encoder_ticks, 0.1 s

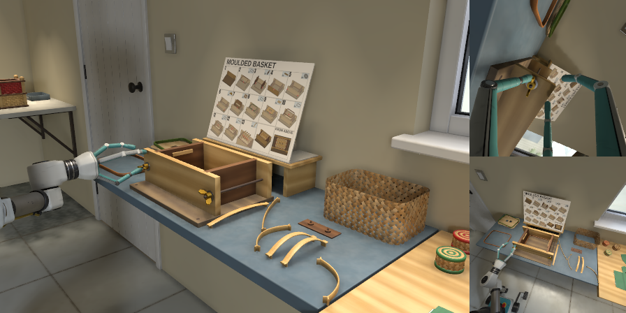R joints -10 13 -36 92 -100 -45 110, 543 -83 104, 99 -11 0, 0 0 100, 72, tips 0 -44 200, 36 20 200, -36 21 199. Torso joints 450. Base. Camera -167 -1191 483, 69 66 -28, 69 -72 0
1936,2201,1636,3094,913,1538,3297,72,0,-44,200,36,20,200,-36,21,199,450,0,0,2048

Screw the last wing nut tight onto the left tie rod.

1937,2201,1636,3094,912,1538,3298,68,0,-39,199,35,21,200,-36,21,199,450,0,0,2048
